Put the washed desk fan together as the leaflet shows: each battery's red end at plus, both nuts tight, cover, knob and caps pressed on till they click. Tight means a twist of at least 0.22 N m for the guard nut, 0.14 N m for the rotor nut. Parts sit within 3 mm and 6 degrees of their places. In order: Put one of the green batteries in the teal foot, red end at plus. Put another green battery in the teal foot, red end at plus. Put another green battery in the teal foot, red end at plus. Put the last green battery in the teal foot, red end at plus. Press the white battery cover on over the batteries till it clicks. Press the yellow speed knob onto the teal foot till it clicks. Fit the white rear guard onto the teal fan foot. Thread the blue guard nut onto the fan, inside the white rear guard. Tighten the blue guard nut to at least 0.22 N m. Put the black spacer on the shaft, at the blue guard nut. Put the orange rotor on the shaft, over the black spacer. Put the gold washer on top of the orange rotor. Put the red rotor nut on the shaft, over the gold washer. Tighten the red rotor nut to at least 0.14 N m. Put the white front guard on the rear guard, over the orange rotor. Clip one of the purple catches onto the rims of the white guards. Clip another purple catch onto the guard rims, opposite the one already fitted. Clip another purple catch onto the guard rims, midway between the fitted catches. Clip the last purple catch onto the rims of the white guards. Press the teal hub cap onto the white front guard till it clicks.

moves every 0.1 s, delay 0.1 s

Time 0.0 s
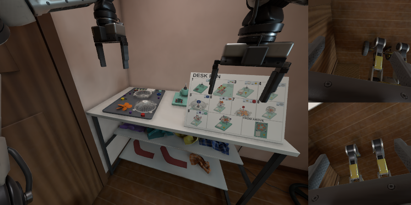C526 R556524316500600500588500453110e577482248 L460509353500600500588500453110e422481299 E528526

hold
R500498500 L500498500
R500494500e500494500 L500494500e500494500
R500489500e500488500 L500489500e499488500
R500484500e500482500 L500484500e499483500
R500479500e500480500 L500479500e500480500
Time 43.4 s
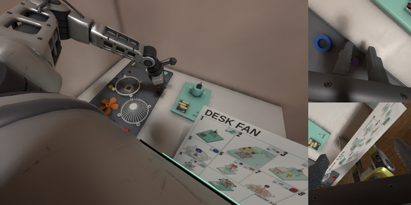C557 R594513258500600500538500408110e608482191 L512606354536592516505516401025e428523335 E532557

L459503549497477499500e485498494
L459503549497477499500
L459504549497477499500
L459504548497476498500
L459504548497476498500
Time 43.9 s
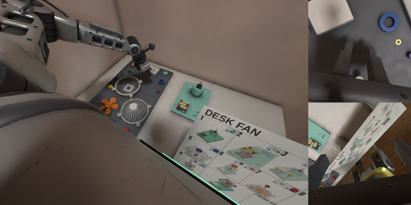C557 R594513258500600500538500408110e608482191 L489608381529592525547509412025e420523332 E532557

L459503549498477498500
L459503549498477498500e510505504
L461504546498478498500
L464504543499479498500
L471505534500483498500
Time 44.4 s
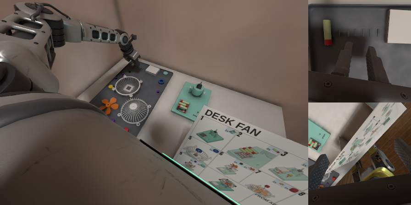C557 R594513258500600500538500408110e608482191 L467610407521593531580502440025e424528333 E532557

L482505522500489499500
L491503511500495500500
L497501504
hold
hold
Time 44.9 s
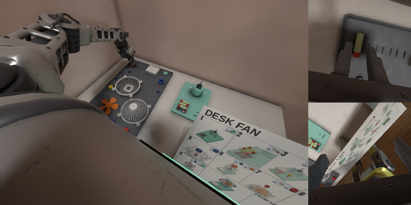C557 R594513258500600500538500408110e608482191 L458612417517593533589500455025e430533335 E532557

L501505503
L502511505500499500500
L503516504
L501517503
L501515501
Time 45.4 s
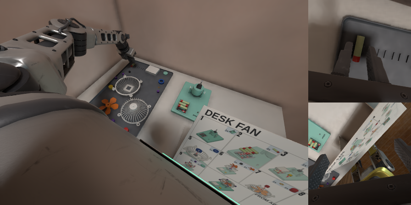C557 R594513258500600500538500408110e608482191 L459617419517593533590500456025e436538336 E532557

L500511500
L500505500
hold
hold
hold
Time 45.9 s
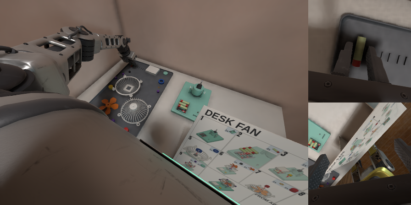C557 R594513258500600500538500408110e608482191 L459621419517593533590500456025e438541336 E532557

L500500501500500500476
hold
L500500500
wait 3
L501495498
L504489496500498500500
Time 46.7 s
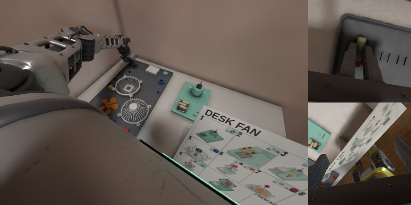C557 R594513258500600500538500408110e608482191 L459621419517593533590500456013e437540336 E532557

L510484488500494500500e481474500
L517482478500490500500
L522483469500486500500
L527485463500484499500
L531487459499482499500e491484497
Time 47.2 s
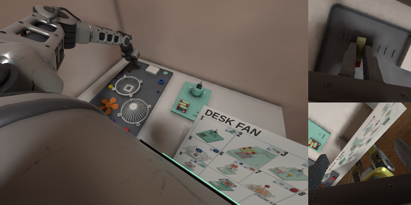C557 R594513258500600500538500408110e608482191 L467612408510592537596501471013e427525335 E532557

L534487456499480500500e496494497
L537488454499478500500
L537491452500478500500
L537495451500478500500
L537498451500478499500
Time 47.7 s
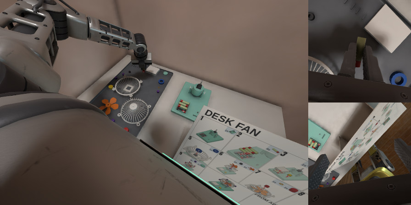C557 R594513258500600500538500408110e608482191 L484607386498593538600500504013e429522335 E532557

L537500451499477499500e536501509
L538501450499477500500e542501508
L538500450500478500500e547503506
L537500450500478500500
L537500450500478500500
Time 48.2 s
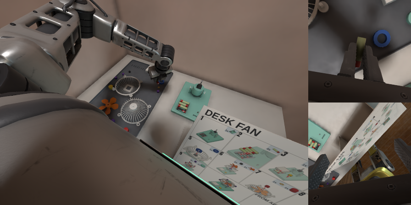C557 R594513258500600500538500408110e608482191 L504605359483593534590500544013e448523339 E532557

L537500450500478500500
L537501450500478499500e550511491
L538500450500478499500e550511487
L535501453499479499500e545511485
L530504459499483500500e535520484
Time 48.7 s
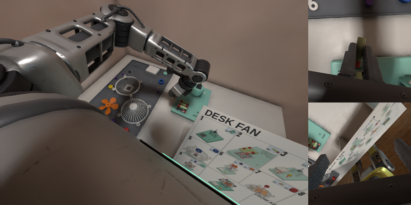C557 R594513258500600500538500408110e608482191 L524606332471593525564500576013e475529336 E532557

L523506470500488500500e520534485
L513508483500493499500e506536489
L504508494500496499500e501525493
L501505499e500509497
L500503500
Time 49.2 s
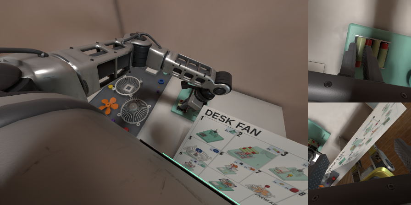C557 R594513258500600500538500408110e608482191 L534609319467593517547500588013e485543329 E532557

hold
hold
L500500500
hold
L500501500
L500503500
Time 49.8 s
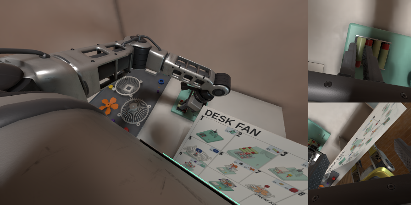C557 R594513258500600500538500408110e608482191 L534610319467593518547500588013e485544329 E532557

L500506500500500501500
L500509500
L500510500
L500507500
L500503499
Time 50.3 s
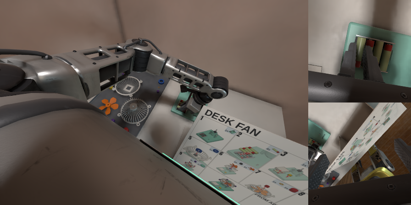C557 R594513258500600500538500408110e608482191 L534614319466593518547500588013e485545328 E532557

hold
hold
hold
L500500500501500500510
L500500500501500500505
hold
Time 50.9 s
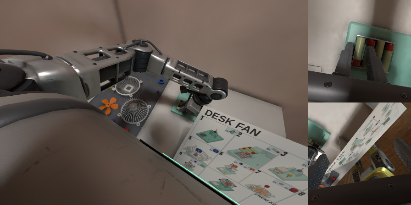C557 R594513258500600500538500408110e608482191 L534614318467592518547500588023e486546328 E532557

hold
L499498501
L499493502500501500500
L496488509499505500540
L491486521499511499540
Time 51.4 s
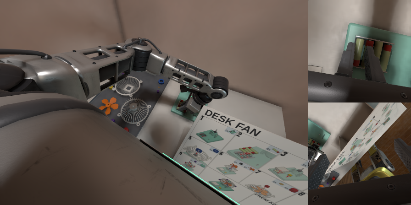C557 R594513258500600500538500408110e608482191 L534612319467592519549500587018e485545328 E532557

L485489535499518498540
L479496548498525498540e462483518
L475500555497530498534e455483517
L474502558497532498500e453486513
L474502558497532498500e454487509
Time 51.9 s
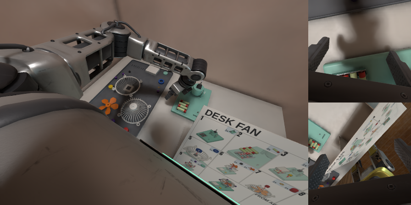C557 R594513258500600500538500408110e608482191 L522609345482595527584500554097e464536338 E532557

L474502558497532499500
L474502557497532499500
L474502557497532499500
L474502556497531500500
L474502554497531501500
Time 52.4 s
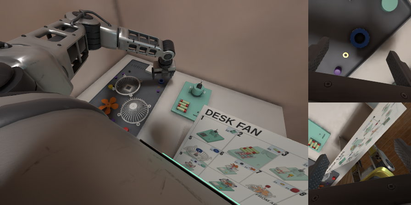C557 R594512258500600500538500408110e608481191 L508610376501596526600500499097e444532338 E532557

L475502552497531501500
L476503550497529501500e504503500
L480504542498525501500
L487504528499517501500
L493503515500510501500
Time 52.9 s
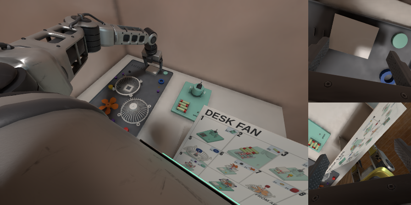C557 R594513258500600500538500408110e608482191 L497612400510598519589500454097e446535338 E532557

L497501506
hold
L500501500500500500500
hold
hold
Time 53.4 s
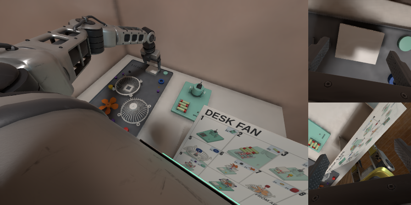C557 R594513258500600500538500408110e608482191 L496612402511598518587500451097e447536338 E532557

hold
L501505501
L502511503
L502515503500499500500
L500516501
L500514500
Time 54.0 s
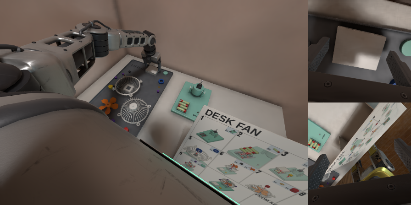C557 R594513258500600500538500408110e608482191 L497618402510598518587500451097e451539337 E532557

L500510500
L500505500
hold
L500500500
L500500500500500501460
L500500500500500501460
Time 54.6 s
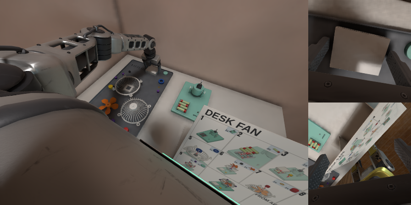C557 R594513258500600500538500408110e608482191 L497621402510598519587500451097e452541337 E532557

L500500501500500500460
L500500500500500500490
L500500500500500500490
L500500500500500500490
hold
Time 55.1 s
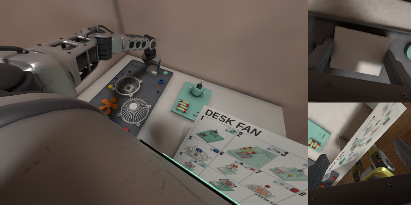C557 R594513258500600500538500408110e608482191 L497621402510598518587501451082e452541337 E532557

hold
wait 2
L500494499500501500500
L502488496500503500500
L508483486500508500500
L516483473500515500500e481485502
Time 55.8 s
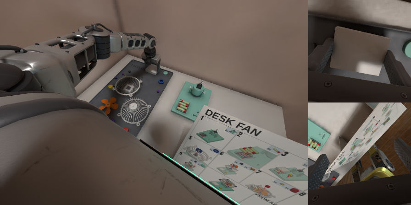C557 R594513258500600500538500408110e608482191 L497617401510598518586501448082e449538338 E532557

L523486459500523500500e479485500
L528490448499529500500e483490499
L531493443499532500500e491494500
L532493443499532500500e499495501
L532493443499532500500
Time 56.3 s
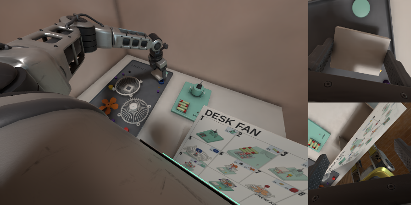C557 R594513258500600500538500408110e608482191 L510612379517598513557501418082e442534338 E532557

L532493442500533500500
L532493442500533500500
L531493442499532500500
L530493443499532500500e522498502
L530493444500531500500e528495502
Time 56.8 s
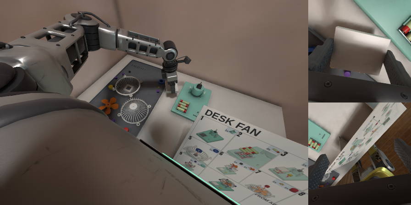C557 R594513258500600500538500408110e608482191 L527608348521598501499501400082e447533339 E532557

L527495450500528500500
L521499458499523500500
L513504474499515500500
L507507487500507500500
L503506496
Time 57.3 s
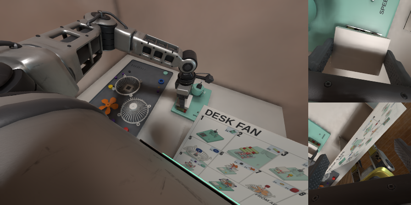C557 R594513258500600500538500408110e608482191 L539606324519598491455500411082e460533339 E532557

L501504499
hold
hold
hold
L499503501
L499506501500500499500
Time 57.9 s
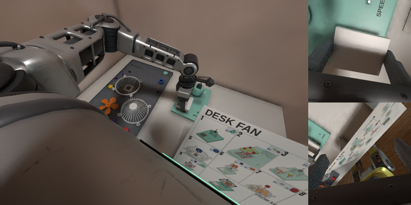C557 R594513258500600500538500408110e608482191 L540608323519598491453500412082e461534338 E532557

L500510500
L500512500
L500510500
L500505500
L500502500
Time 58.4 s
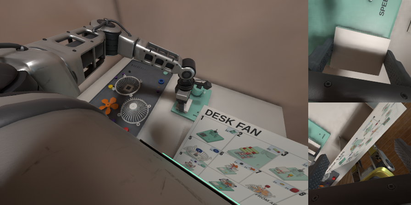C557 R594513258500600500538500408110e608482191 L540613323519598490453501412082e461537338 E532557

hold
hold
hold
L500503500
L500507500
L500510500
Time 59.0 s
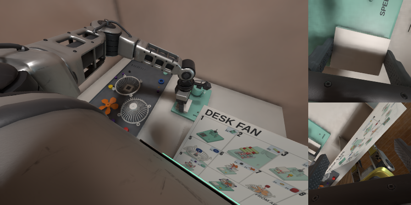C557 R594513258500600500538500408110e608482191 L540614323519598491453501412082e461537338 E532557

L500511500
L500511500
L500514500
L500514500
hold
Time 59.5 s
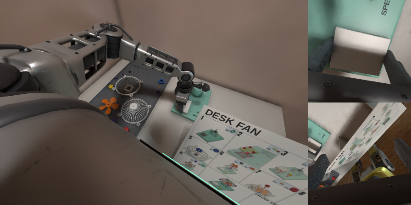C557 R594513258500600500538500408110e609482192 L540616324520598490453501412083e462539338 E532557

L500509500
L500504500
L500501500
L500498500
hold
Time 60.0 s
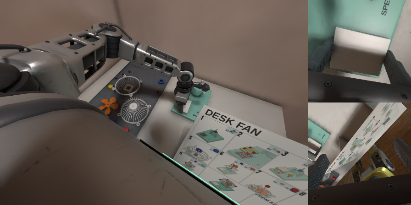C557 R594513258500600500538500408110e608482191 L540616323520598490453501412082e461539337 E532557

hold
hold
L500500500
L500500500500500500500
hold
hold
L500500500500500500510
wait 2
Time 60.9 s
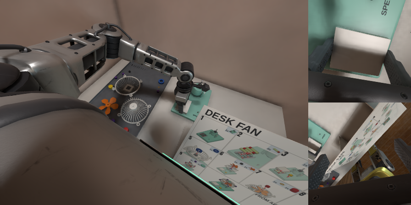C557 R594513258500600500538500408110e608482191 L540616323520597490453501412092e461539337 E532557

hold
L499498500
L499491500
L495485501501499501500
L487480505501496501500
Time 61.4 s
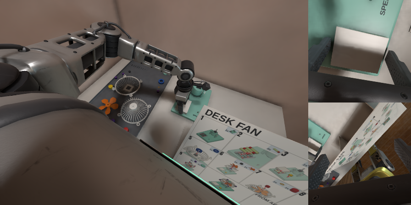C557 R594513258500600500538500408110e608482191 L539613323520598490453501412092e461538337 E532557

L474481510500491501460
L460487515500486502460
L449493518501482503460
L444498520501480504474e451489495
L442500521500480504500
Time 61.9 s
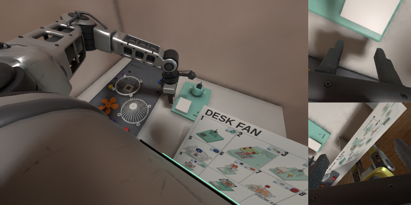C557 R594513258500600500538500408110e608482191 L520606330518598497475501403038e444533338 E532557

L442500521500480504500
L441500520500480504500
L441501520500480503500
L441501520499479503500
L442501520499479504500
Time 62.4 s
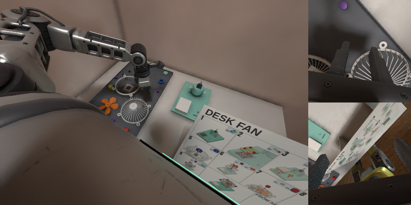C557 R594512258500600500538500408110e608481191 L488606342512599502513501401033e417529330 E532557

L442500520499480504500
L441500520499480504500
L441500520498480503500
L442501520498480503500
L443501519498480503500
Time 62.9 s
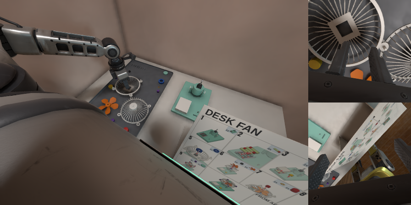C557 R594512258500600500538500408110e608481191 L456606352505600503550500413033e398526315 E532557

L444502519498480503500
L450504517499482503500
L463510512499487502500
L477513508499492501500
L489513504
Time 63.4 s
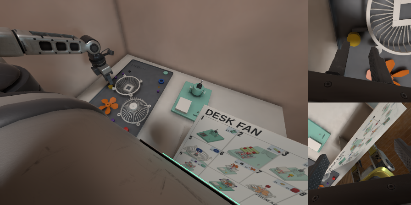C557 R594512258500600500538500408110e608481191 L431609361501600500574500433033e392524308 E532557

L497510501
hold
hold
hold
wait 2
L501500500
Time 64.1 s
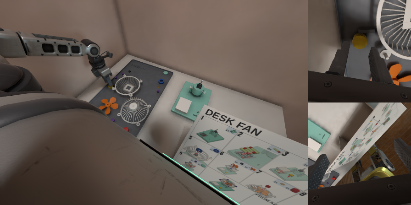C557 R594512258500600500538500408110e608481191 L429612361500600500575500434033e393524308 E532557

L502500501
hold
L500500500
hold
hold
L500504500
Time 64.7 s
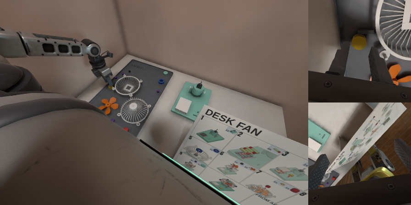C557 R594512258500600500538500408110e608481191 L430612361500600500575500434033e393525309 E532557

L499510500
L499515500
L499517500
L500515500
L500511500
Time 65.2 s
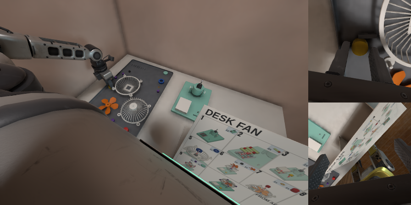C557 R594512258500600500538500408110e608481191 L429619361500600500575500434033e394526311 E532557

L500506500
hold
hold
L500500500500500500467
hold
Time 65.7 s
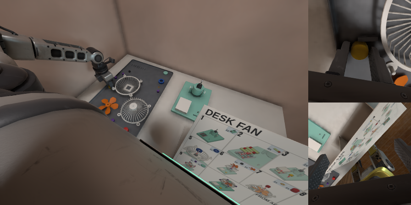C557 R594512258500600500538500408110e608481191 L429621361500600500575500434026e395526312 E532557

hold
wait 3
L500493500
L501485500
L506473498
L512463496
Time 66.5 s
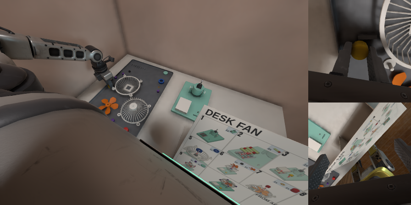C557 R594512258500600500538500408110e608481191 L430618361500600500575500434027e394526311 E532557

L523457492
L534458487
L545468483
L553480481
L558491479
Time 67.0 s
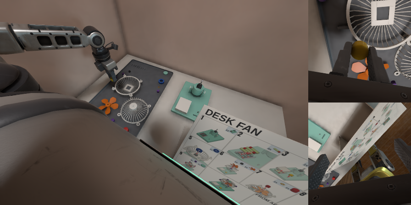C557 R594512258500600500538500408110e608481192 L447597355500600501575500434027e395524311 E532557

L560497478
L561500477e532505532
L562500477500501500500
L562500477
L562501476
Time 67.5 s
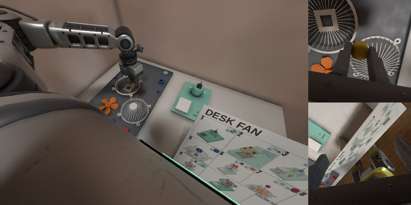C557 R594512258500600500538500408110e608481191 L477595344499600501574501433027e409527325 E532557

L561501477
L561501477500501499500e557508521
L561503477e560507516
L561505477e563508510
L561506477e564509504
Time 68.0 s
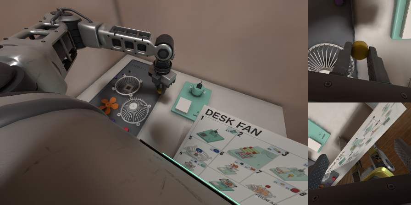C557 R594512258500600500538500408110e608481191 L510596331500600501574501432027e439532338 E532557

L561507477e564509498
L561508477e563508492
L560508478500501499500e559507487
L554509480e553508483
L545510484e544507482
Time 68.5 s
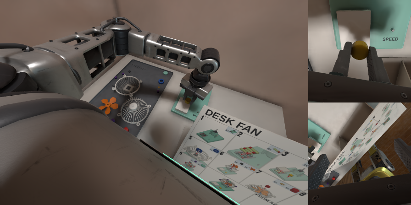C557 R594512258500600500538500408110e608481191 L546601318500600500573500432027e479537333 E532557

L529510490
L514510495
L505508499
L501505501
hold
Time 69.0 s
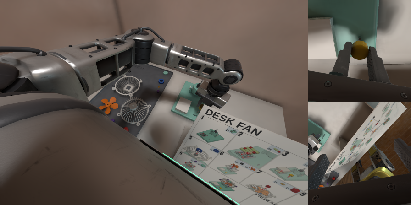C557 R594512258500600500538500408110e608481191 L557605314500600500573500432027e487539329 E532557

hold
hold
L500503500
L500507501
L500512501
L500515500
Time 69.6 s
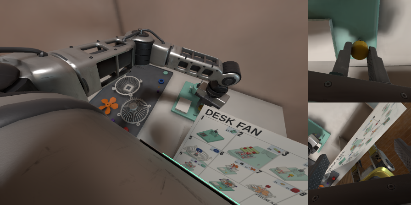C557 R594512258500600500538500408110e608481191 L557607314500600500573500432027e487540329 E532557

L500516499500501500500
L500515500
L499511500
L500506500
hold
